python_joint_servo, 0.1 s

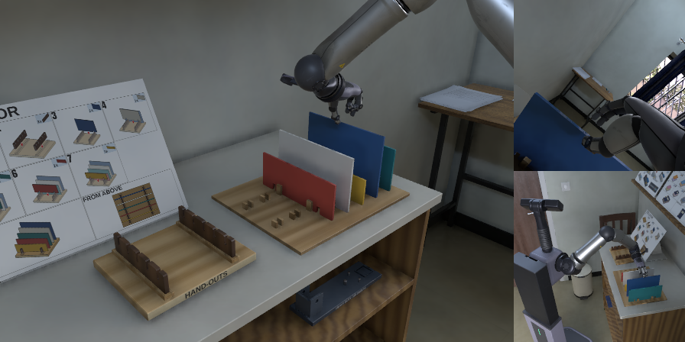R joints 144 30 -12 94 109 85 -27, 368 -491 178, -13 -36 -92, -72 -61 34, 28, tips 13 19 104, 20 59 105, 5 59 105, -8 34 55. Torso joints 802. Base. Camera 506 524 524, 5 -90 -44, -100 -6 0
arm.servo_j([2.519, 0.525, -0.203, 1.641, 1.894, 1.484, -0.470])
arm.gripper.move(0.028)
arm.move_thumb(0.013, 0.019, 0.104)
arm.move_index(0.020, 0.059, 0.105)
arm.move_middle(0.005, 0.059, 0.105)
arm.move_ring(-0.008, 0.034, 0.055)
torso.move(0.802)
base.move(0.000, 0.000, 0.000)

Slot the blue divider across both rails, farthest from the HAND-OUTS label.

arm.servo_j([2.498, 0.530, -0.198, 1.638, 1.891, 1.474, -0.458])
arm.gripper.move(0.022)
arm.move_thumb(0.013, 0.024, 0.104)
arm.move_index(0.020, 0.055, 0.105)
arm.move_middle(0.005, 0.054, 0.105)
arm.move_ring(-0.008, 0.034, 0.056)
